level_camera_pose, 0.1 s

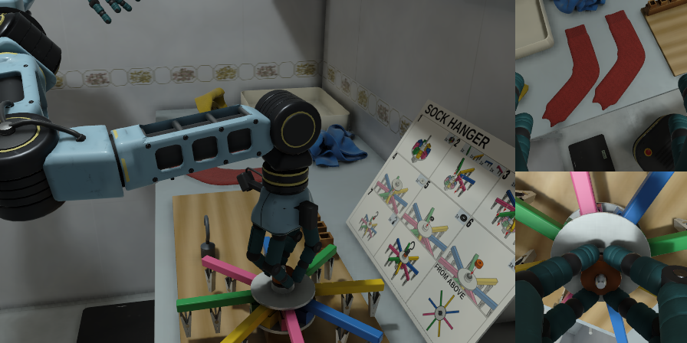R 34 417 584, 0 100 0, 75 0 66, 2, tips 19 -9 130, 19 9 130, -19 9 129, -19 -9 129. L -329 135 1270, 68 73 -3, -14 9 -99, 112, tips 19 66 131, 19 -66 131, -19 -66 131, -19 66 131. Base. Camera 1339, 0 41 91, 100 0 0
R509604396500600500575500566002t500500500i500500500m500500500r500500500 L418534567568573497486509401112t500500500i500500500m500500500r500500500 B500500500

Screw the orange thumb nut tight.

R508604396500600500576500565000t499510495i501484492m501486493r501513494
